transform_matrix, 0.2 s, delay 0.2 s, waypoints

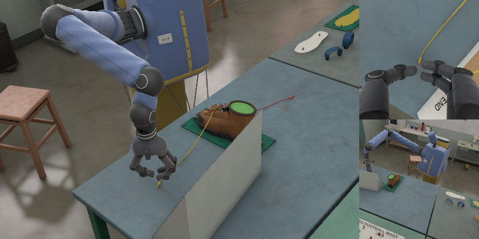R 861 -472 851, -4 5 -100, 56 83 2, 7, tips 0 -16 158, 15 14 160, -15 14 160. Base. Camera 1942 -880 1911, -73 35 -59, 49 87 -9
matrix: -0.825 0.564 -0.038 0.861 0.562 0.826 0.052 -0.472 0.061 0.022 -0.998 0.851; gripper: 0.007; thumb: 0.000 -0.016 0.158; index: 0.015 0.014 0.160; middle: -0.015 0.014 0.160
base: 0.000 0.000 0.000

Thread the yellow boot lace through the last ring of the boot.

matrix: -0.999 -0.028 -0.040 0.857 -0.030 0.998 0.047 -0.465 0.038 0.048 -0.998 0.859; middle: -0.015 0.013 0.160
